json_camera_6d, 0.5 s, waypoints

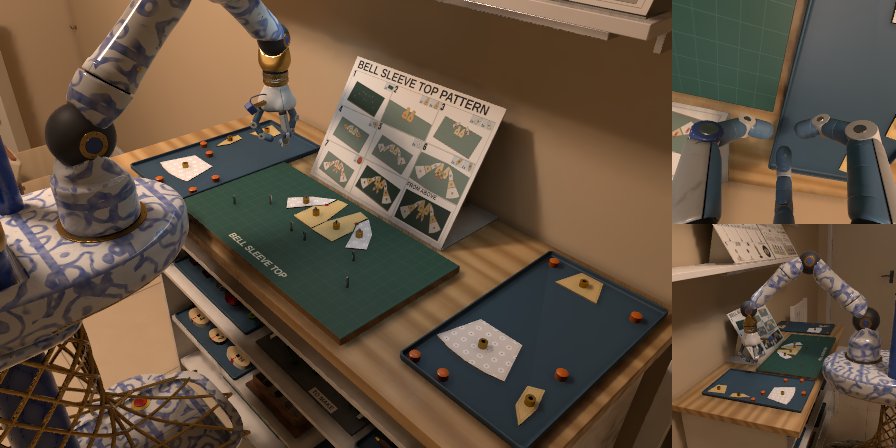R -140 -204 1447, 0 84 54, -40 -50 77, 27, tips 0 -22 133, 19 10 133, -18 11 133. Base. Camera 693, 0 -83 -55
{"arm": {"position": [-0.140, -0.204, 1.447], "rotation": [-0.917, 0.217, -0.335, -0.399, -0.497, 0.771], "gripper": 0.027, "thumb": [0.000, -0.022, 0.133], "index": [0.019, 0.010, 0.133], "middle": [-0.018, 0.011, 0.133]}, "base": [0.000, 0.000, 0.000]}

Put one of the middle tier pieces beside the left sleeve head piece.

{"arm": {"position": [-0.198, -0.293, 1.615], "rotation": [-0.949, 0.179, -0.260, -0.315, -0.517, 0.796], "gripper": 0.026, "thumb": [0.000, -0.021, 0.133], "index": [0.018, 0.011, 0.133], "middle": [-0.019, 0.010, 0.133]}, "base": [0.000, 0.000, 0.000]}
